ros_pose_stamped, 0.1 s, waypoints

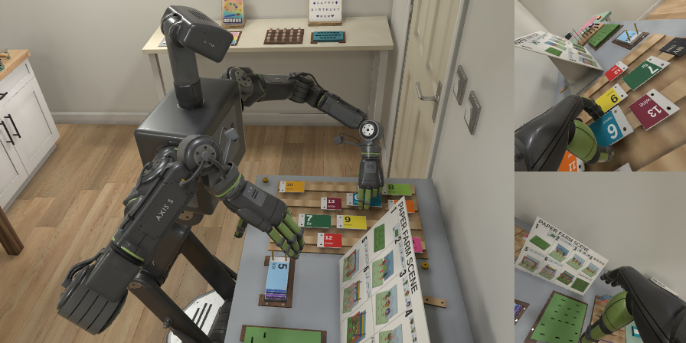R 302 -307 420, 0 0 -100, 100 0 0, 96, tips 15 -12 123, 21 106 124, 4 106 125, -13 107 122, -28 104 102. L 438 254 47, 1 -1 -100, -14 99 -1, 55, tips 15 -10 125, 24 -80 126, 7 -80 126, -10 -40 61, -22 -40 55. Base. Camera 506 -874 1069, -27 73 -63, 95 30 -7
right_pose: {position: {x: 0.3019, y: -0.3069, z: 0.4200}, orientation: {x: -0.707, y: -0.707, z: 0.001, w: 0.000}}
right_gripper: {position: 0.0960}
right_thumb: {thumb_x: 0.0150, thumb_y: -0.0120, thumb_z: 0.1231}
right_index: {index_x: 0.0211, index_y: 0.1056, index_z: 0.1242}
right_middle: {middle_x: 0.0040, middle_y: 0.1063, middle_z: 0.1253}
right_ring: {ring_x: -0.0125, ring_y: 0.1067, ring_z: 0.1216}
right_little: {little_x: -0.0281, little_y: 0.1044, little_z: 0.1022}
left_pose: {position: {x: 0.4376, y: 0.2544, z: 0.0467}, orientation: {x: -0.072, y: 0.997, z: -0.006, w: 0.004}}
left_gripper: {position: 0.0549}
left_thumb: {thumb_x: 0.0150, thumb_y: -0.0103, thumb_z: 0.1247}
left_index: {index_x: 0.0239, index_y: -0.0802, index_z: 0.1256}
left_middle: {middle_x: 0.0065, middle_y: -0.0802, middle_z: 0.1255}
left_ring: {ring_x: -0.0097, ring_y: -0.0402, ring_z: 0.0611}
left_little: {little_x: -0.0216, little_y: -0.0401, little_z: 0.0551}
base: {forward: 0.0000, left: 0.0000, turn_left: 0.000}

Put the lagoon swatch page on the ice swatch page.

right_pose: {position: {x: 0.3017, y: -0.3073, z: 0.4200}, orientation: {x: -0.707, y: -0.707, z: 0.000, w: 0.000}}
left_pose: {position: {x: 0.3992, y: 0.1867, z: 0.0921}, orientation: {x: 0.080, y: 0.997, z: -0.006, w: 0.003}}
left_gripper: {position: 0.0410}
left_thumb: {thumb_x: 0.0151, thumb_y: -0.0143, thumb_z: 0.1247}
left_index: {index_x: 0.0237, index_y: -0.0793, index_z: 0.1255}
left_middle: {middle_x: 0.0065, middle_y: -0.0775, middle_z: 0.1252}
left_ring: {ring_x: -0.0098, ring_y: -0.0402, ring_z: 0.0614}
left_little: {little_x: -0.0214, little_y: -0.0402, little_z: 0.0546}
base: {forward: -0.0003, left: -0.0003, turn_left: 0.000}
